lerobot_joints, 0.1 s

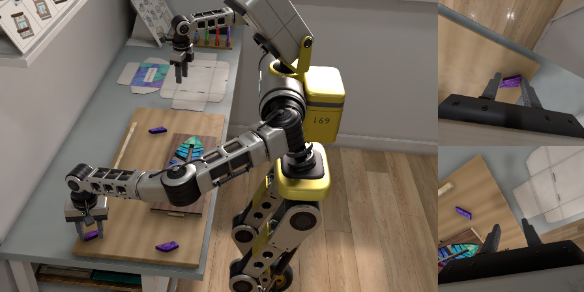R joints 102 80 -105 106 91 -87 -137, 389 -402 169, 0 0 -100, -29 -96 0, 45. L joints 74 35 -87 53 -97 78 -61, 566 305 40, -1 1 -100, 99 17 -1, 43. Torso joints 429. Base. Camera 180 1257 1097, 3 -80 -60, -100 -6 3
{"right_j1.pos": 102.2, "right_j2.pos": 79.5, "right_j3.pos": -104.6, "right_j4.pos": 106.0, "right_j5.pos": 91.5, "right_j6.pos": -86.8, "right_j7.pos": -137.0, "right_grip.pos": 41, "left_j1.pos": 74.0, "left_j2.pos": 35.0, "left_j3.pos": -86.6, "left_j4.pos": 53.5, "left_j5.pos": -97.3, "left_j6.pos": 78.2, "left_j7.pos": -61.5, "left_grip.pos": 39, "t1.pos": 429.2, "forward.pos": 0.0, "left.pos": 0.0, "turn_left.pos": 0.0}

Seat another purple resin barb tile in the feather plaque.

{"right_j1.pos": 102.2, "right_j2.pos": 79.5, "right_j3.pos": -104.6, "right_j4.pos": 106.0, "right_j5.pos": 91.5, "right_j6.pos": -86.8, "right_j7.pos": -137.0, "right_grip.pos": 41, "left_j1.pos": 73.9, "left_j2.pos": 35.0, "left_j3.pos": -86.7, "left_j4.pos": 53.8, "left_j5.pos": -97.5, "left_j6.pos": 78.0, "left_j7.pos": -61.1, "left_grip.pos": 39, "t1.pos": 429.3, "forward.pos": -0.1, "left.pos": 0.0, "turn_left.pos": 0.0}
